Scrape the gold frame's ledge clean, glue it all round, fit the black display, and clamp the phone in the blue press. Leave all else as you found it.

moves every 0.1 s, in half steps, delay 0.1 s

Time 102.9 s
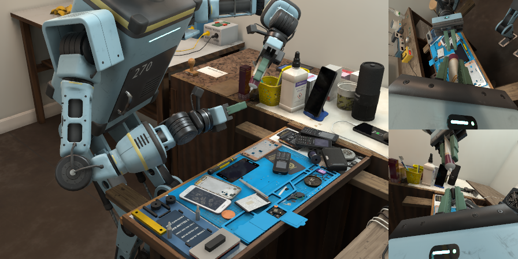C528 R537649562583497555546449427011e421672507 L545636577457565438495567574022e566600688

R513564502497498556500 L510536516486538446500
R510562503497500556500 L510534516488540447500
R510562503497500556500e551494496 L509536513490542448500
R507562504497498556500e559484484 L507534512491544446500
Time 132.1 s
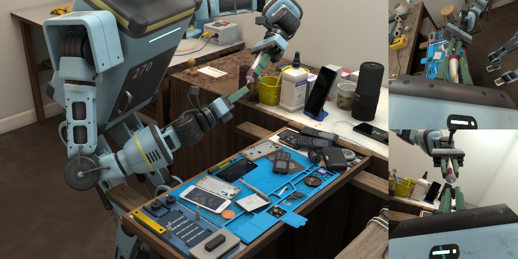C528 R538636564578468554526438426011e423678518 L542629574449555434453547575023e566596687

L495502493
L494504490
L493506492
L495506493
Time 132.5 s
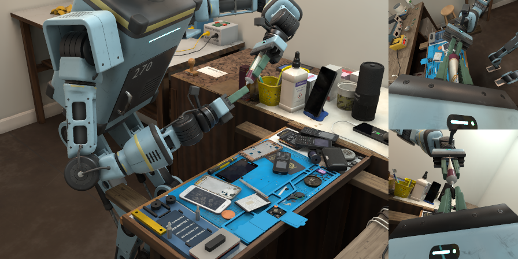C528 R538636564578468554526438426011e423678518 L541629572449555434453547575023e567596686

L495506493
L496504494
hold
hold
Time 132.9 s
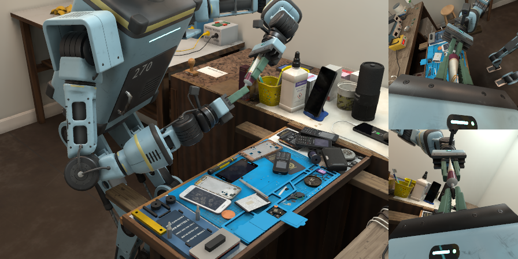C528 R538636564578468554526438426011e423678518 L540630571449555434453547575023e567596684

L500502500
L497504496
L495506493
hold
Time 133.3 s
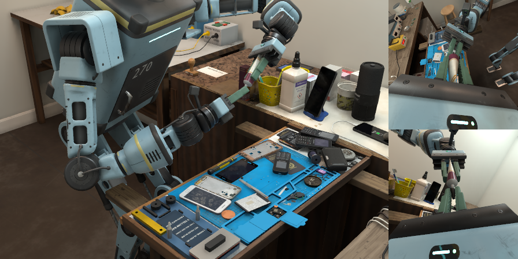C528 R538636564578468554526438426011e423678518 L540631570449555434453547575023e567596684

hold
L500500500
hold
hold
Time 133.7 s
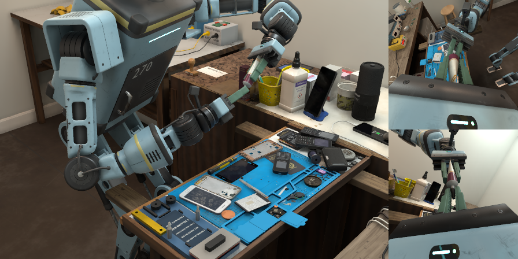C528 R538636564578468554526438426011e423678518 L539631570449555434453547575023e567596683

hold
L500502500
L498504499
L495506496
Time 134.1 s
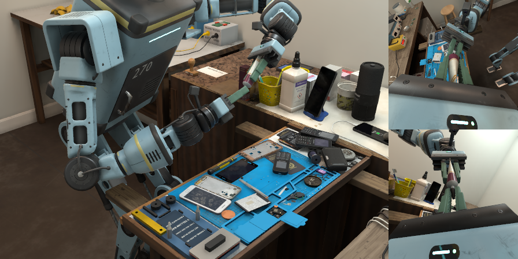C528 R538636564578468554526438426011e423678518 L539632570449555434453547575023e567596683

L496504494
L496504494
hold
hold
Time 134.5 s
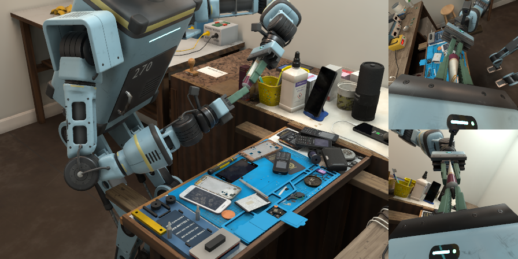C528 R538637563578468554525438426011e423678518 L539632569449555434453547575023e568597682

hold
L496500498
hold
hold
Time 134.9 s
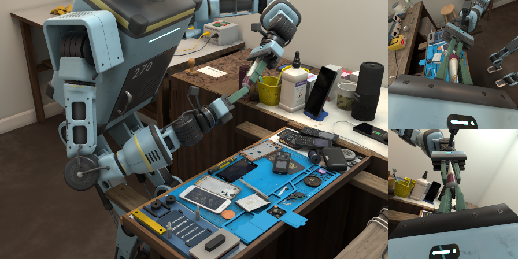C528 R538637563578468554526438426011e423678518 L539632569449555434453547575023e568597682

L496502500
hold
L498504499
hold
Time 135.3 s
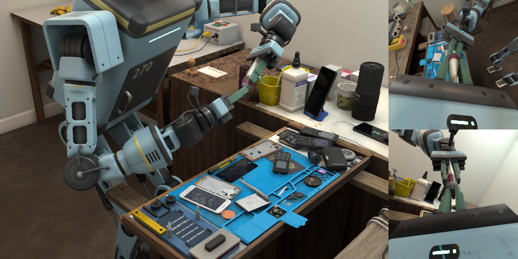C528 R538637563578468554526438426011e423678518 L539632569449555434453547575023e568597682

hold
L499502497
hold
L499502497
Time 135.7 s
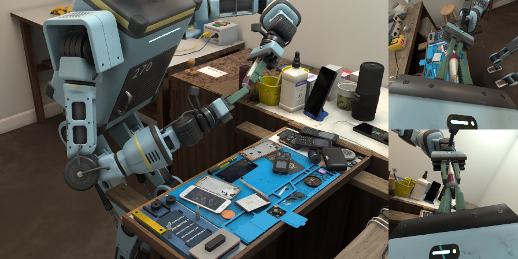C528 R538637563578468554526438426011e423678518 L539633569449555434453547575023e568597682

L499500497
hold
hold
L497500496
